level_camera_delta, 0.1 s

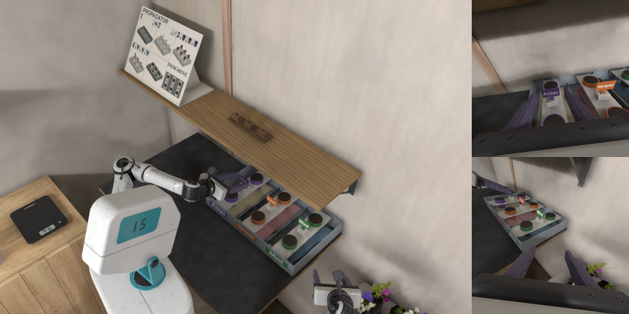R 292 1136 702, 7 57 82, 100 0 -8, 76. L 4 1142 1142, 66 42 62, 69 0 -73, 70. Base. Camera 2153, 0 66 75, 100 1 0

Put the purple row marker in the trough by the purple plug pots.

R500500500 L478474483500500500518 B500500500
